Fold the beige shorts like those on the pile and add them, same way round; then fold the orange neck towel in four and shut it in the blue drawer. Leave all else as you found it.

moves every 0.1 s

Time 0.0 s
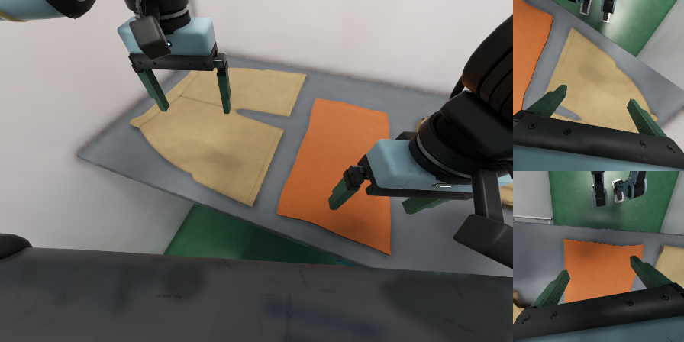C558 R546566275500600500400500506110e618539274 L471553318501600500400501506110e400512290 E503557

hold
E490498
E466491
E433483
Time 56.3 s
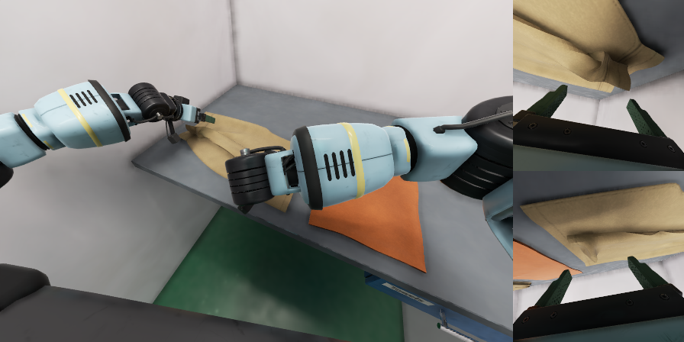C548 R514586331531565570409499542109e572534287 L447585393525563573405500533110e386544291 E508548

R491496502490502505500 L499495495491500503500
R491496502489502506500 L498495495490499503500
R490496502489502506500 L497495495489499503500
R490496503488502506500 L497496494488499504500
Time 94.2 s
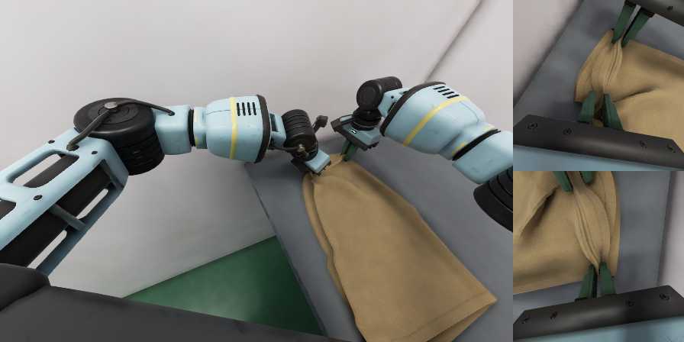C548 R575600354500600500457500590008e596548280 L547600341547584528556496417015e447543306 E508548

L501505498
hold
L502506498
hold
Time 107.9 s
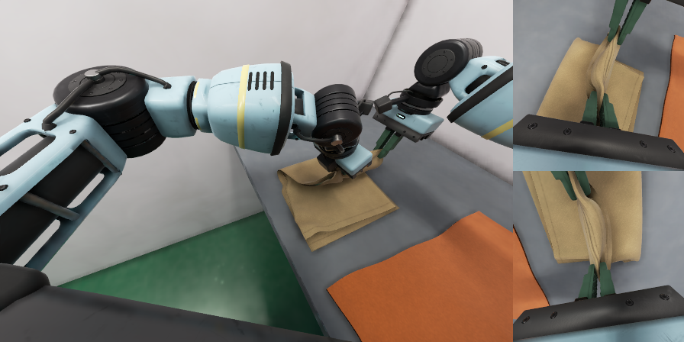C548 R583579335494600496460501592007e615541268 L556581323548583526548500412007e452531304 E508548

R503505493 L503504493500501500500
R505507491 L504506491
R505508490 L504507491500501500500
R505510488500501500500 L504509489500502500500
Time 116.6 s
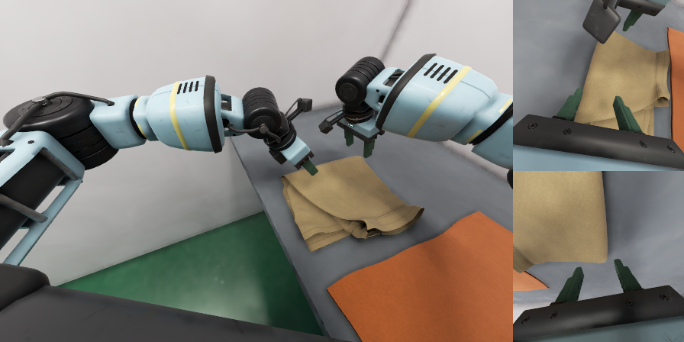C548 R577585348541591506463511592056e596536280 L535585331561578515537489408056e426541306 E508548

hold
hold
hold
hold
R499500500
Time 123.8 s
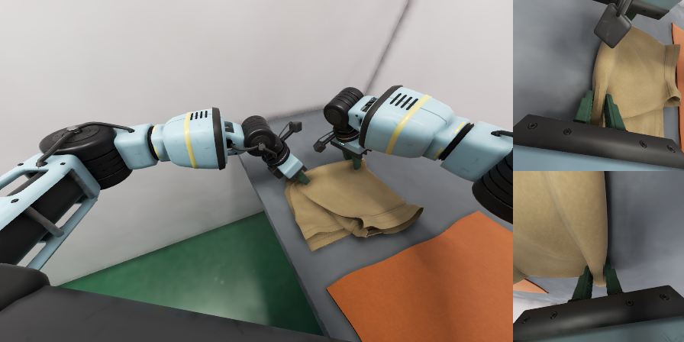C548 R579600345546589495464524590021e592543282 L536600330565576505536475410021e426553305 E508548

R502503497499500500490 L501503497499500500490
R501503498499500500491 L501503498499500500490
R501503499499500500493 L500504499499501501493
R501504500499500500493 L500504499500501501493
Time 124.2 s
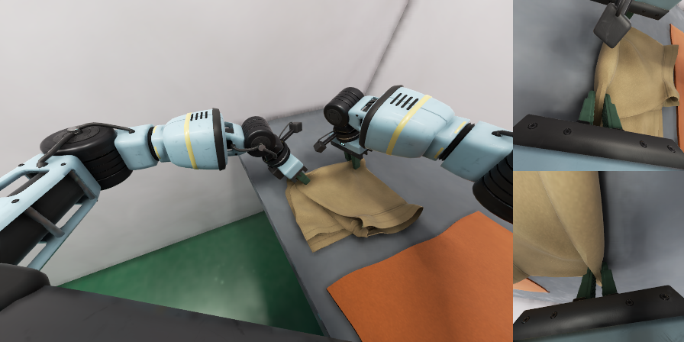C548 R579600345546588494464525590011e592543282 L536599330566575505536474410012e426553305 E508548

R501504500500500500495 L500504499500500501494
R501504499500500500495 L499505499499500501494
R501504499500500500495 L499505499499500501494
hold
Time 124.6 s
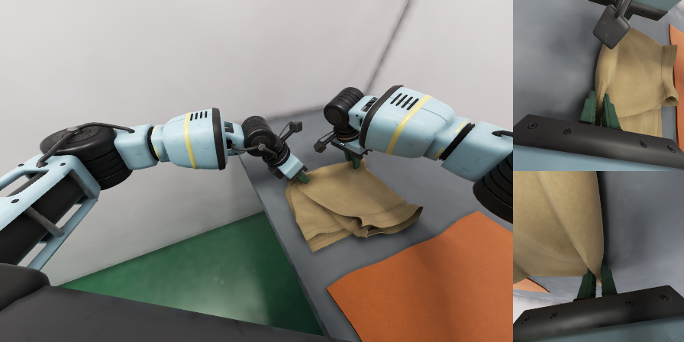C548 R579600345547588495464525590010e592543282 L536599330566575505536474410011e426553305 E508548

hold
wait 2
R503498498 L502499498
R506491497500500501500 L504492497501501502500
R508486496502501501500 L507487496502501502500
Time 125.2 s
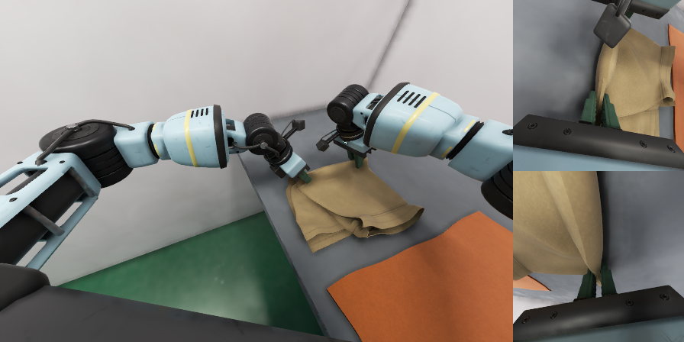C548 R581597344546589495464524590009e594542281 L537597329565576505536475410010e427552305 E508548

R509482495502501501500 L508483495502501501500
R509480494502501501500 L508480495502501501500
R509478494502501501500 L509478495502501501500
R510477494502501500500e512486493 L510477495502501501500
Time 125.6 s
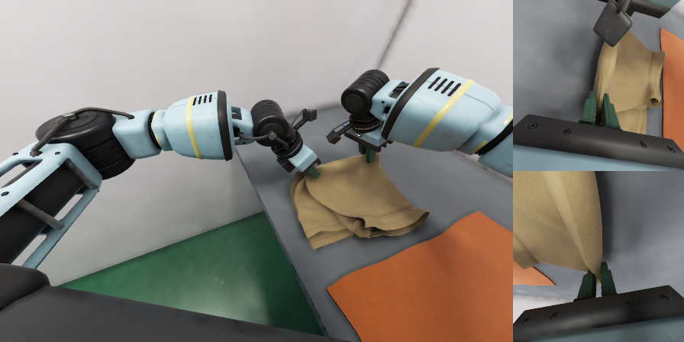C548 R584588341545589497465520591009e600539278 L541588326564577506535478409010e430547306 E508548

R511476494502501500500e512479491 L510476494503501501500
R512475493502501501500e512478490 L511475494503501501500e506490500
R512474493503502501500e513480489 L511474494503502501500e511481500
R513476492503501501500e512480489 L512476493503502501500
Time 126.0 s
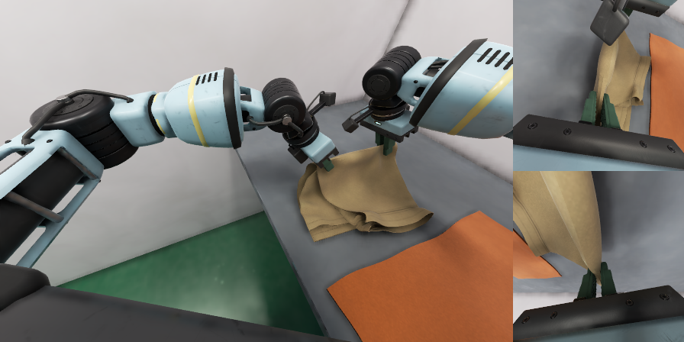C548 R589577338544590500467516593009e605530274 L546577324563577508533483407010e435540306 E508548

R513473492503501501500e513478486 L512473494503501501500
R513474492503502501500e512483487 L512474493503501501500
R513474492503502501500e511486488 L513473493503501501500
R514474492502501501500e511483485 L513475493503502502500
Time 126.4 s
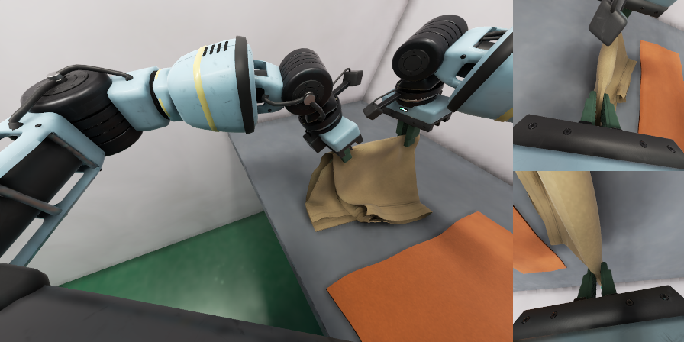C548 R595567335542591503468512594009e611523268 L551567321562578511532487406010e440532306 E508548

R514474491503501501500e510481485 L513475493504502502500
R514474491503502501500e510485485 L513475492504501501500
R514476491503502501500e510490486 L513475492503501501500
R514477492503501501500 L513477493503502501500
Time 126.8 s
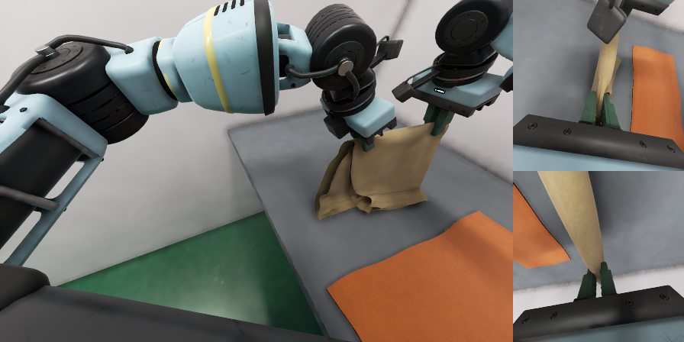C548 R601556331541591506470507595009e615516262 L557556318560579513530493405010e447525304 E508548

R513478492503501501500 L513478493504502501500
R513479492503501501500 L512479493504501501500
R513479492503501501500 L512479493503501501500
R513481492503502501500 L512481493503501501500
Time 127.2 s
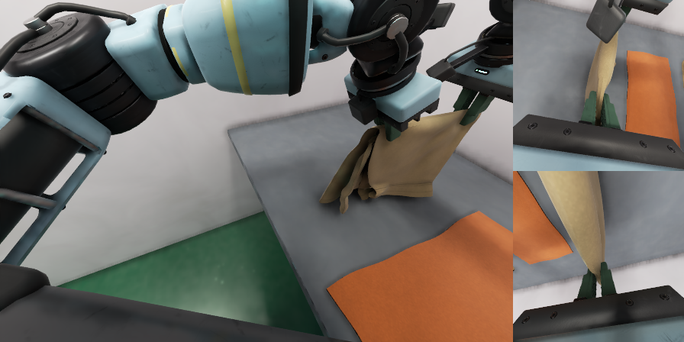C548 R606547327539591510471502596009e619514256 L563547315559579516528498404010e453519301 E508548

R512482492 L511483493503502501500
R511484493502501501500 L510484494503501501500
R510485494503501501500 L510485494503501501500
R510486493503501500500 L510486495503501501500
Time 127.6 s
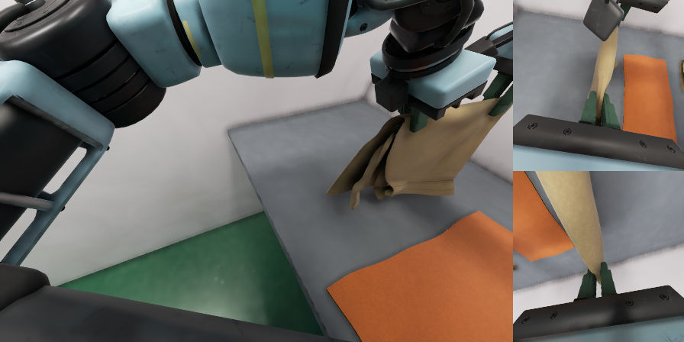C548 R611540324538592513473497596009e622512252 L567540312559579518526503403010e459515298 E508548

R510487493502501500500 L509488495502501501500
R509489494502501501500e504495491 L508489495502501501500
R508490496502501501500 L507490496502501501500
R507491496 L506491496502501501500
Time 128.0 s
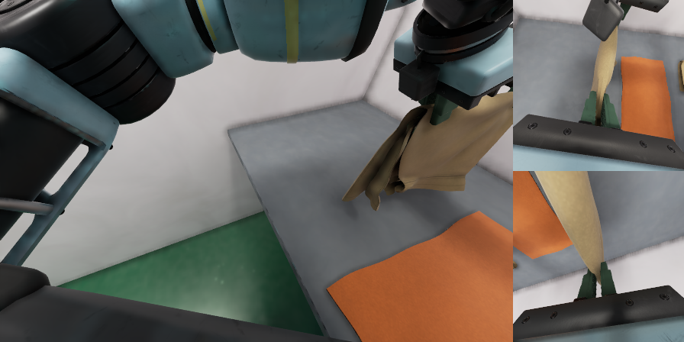C548 R615535322537591515474494597009e624511248 L571536310558579519525506403010e464511295 E508548

R506493496501501500500 L505493496
R504496497 L503495498
R501498499
hold
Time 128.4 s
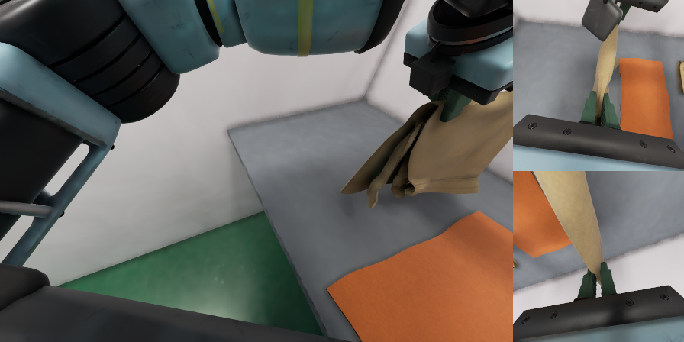C548 R616534321537591516475494597009e625510247 L572534309558579520524506403010e466510294 E508548

hold
hold
hold
hold
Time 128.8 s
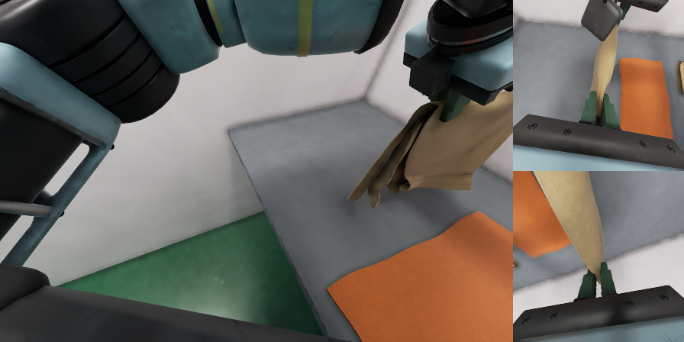C548 R616534321538591516475494597009e625510247 L572534309558579520524506403010e466510294 E508548

hold
hold
hold
hold
